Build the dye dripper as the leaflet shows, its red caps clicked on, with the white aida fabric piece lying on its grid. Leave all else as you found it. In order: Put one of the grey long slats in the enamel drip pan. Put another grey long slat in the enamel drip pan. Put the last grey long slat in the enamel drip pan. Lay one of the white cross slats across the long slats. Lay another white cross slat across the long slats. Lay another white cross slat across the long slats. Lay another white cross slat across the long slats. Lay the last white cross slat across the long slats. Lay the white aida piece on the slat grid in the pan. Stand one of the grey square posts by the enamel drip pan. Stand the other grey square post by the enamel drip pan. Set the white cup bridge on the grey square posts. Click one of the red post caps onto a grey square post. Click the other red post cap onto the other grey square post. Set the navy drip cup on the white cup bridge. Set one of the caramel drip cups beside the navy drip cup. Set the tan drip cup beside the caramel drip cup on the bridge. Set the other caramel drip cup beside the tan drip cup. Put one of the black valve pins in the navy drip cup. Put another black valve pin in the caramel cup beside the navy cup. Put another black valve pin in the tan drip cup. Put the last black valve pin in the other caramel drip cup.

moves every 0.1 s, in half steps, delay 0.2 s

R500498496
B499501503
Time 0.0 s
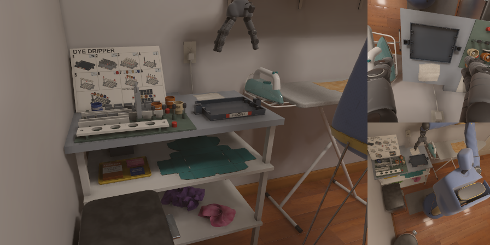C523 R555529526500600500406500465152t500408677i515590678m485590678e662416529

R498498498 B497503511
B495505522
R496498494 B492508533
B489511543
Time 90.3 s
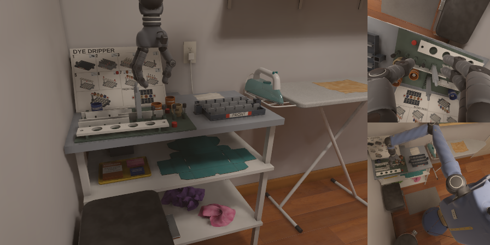C523 R473551468499600500415500447060t500457677i515541678m485541678e574426486

hold
hold
hold
Rt500494501i500507501m500507501
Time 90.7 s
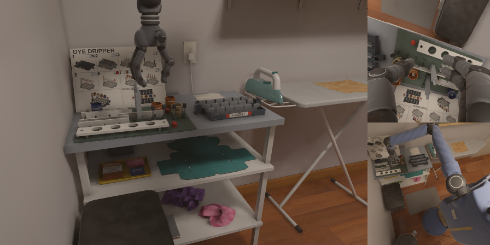C523 R472550467499600501415500448060t500457677i515541678m485541678e573427486

Rt500471501i500529501m500529501
Rt500445493i500551495m500556493
Rt500438483i500559488m500556489
Rt500453480i500546484m500548482
Rt500473485i500532484m500530485
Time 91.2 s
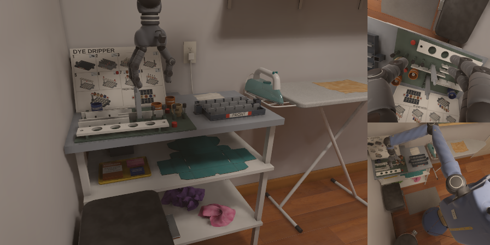C523 R472551467499600501415500447114t500430678i515567680m485567680e573427485

Rt500488492
hold
Rt500498498
Rt500500498
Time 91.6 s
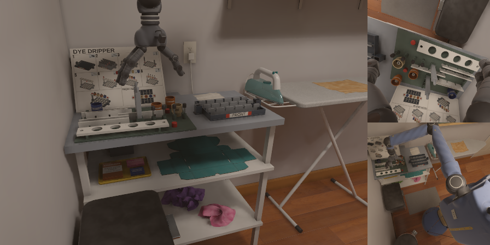C523 R472551467499600501415500447152t500383660i515616662m485617662e573427486

R502496498t500506505i500497501m500497501
R488494495498502500500t500507506i500494503m500494503
R469492492494504498500t500505504m500495502
R447496489492508496500t500504503i500495503m500495502
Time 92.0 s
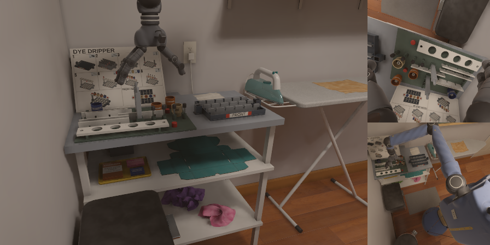C523 R471550467499600501415500448152t500384659i515617661m485617661e573427485

R429504486490510497500t500501501i500499500m500501500
R415512489488510497500t500505503i500497501m500498501
R401518494486512497500t500499500i500500499
R396520500486514495500t500504502i500496502m500494503
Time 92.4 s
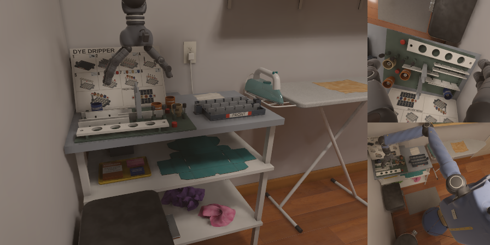C523 R458551465502600494412498453152t500388663i515612664m485613663e563430482

R398524504486514495500t500499500i500499501m500498501
R408538509488512495500t500502502i500498502m500498502
R425554512490510497500t500505503i500496503m500496503e381552417
R448572509494506498500t500499499i500500501m500501500e399546420
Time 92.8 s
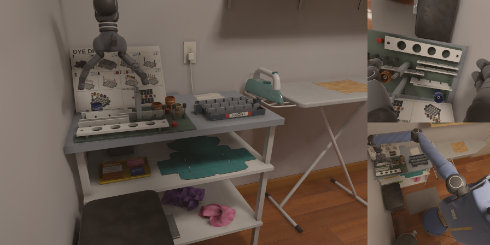C523 R435557466505598481407498462152t500390664i515609665m485609665e540440472

R470582508498504500500e420546431
R486580505i500502499e441554441
R494566504502502502500m500501499e455552451
R500550502
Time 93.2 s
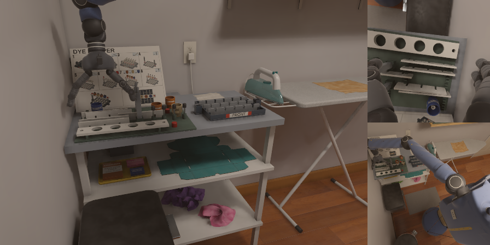C523 R425574467507597475406498467152t500390664i515609666m485609666e519449457

R502532500
R504518500500500502500
hold
hold
